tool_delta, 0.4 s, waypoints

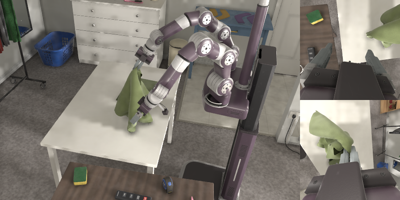R -49 858 1475, -49 87 0, -84 -48 23, 7. L -26 966 1188, -45 86 24, 47 0 88, 94. Base. Camera 1264, 2 59 81, 100 -3 0

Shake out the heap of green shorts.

R512549445489509503498 L500500500
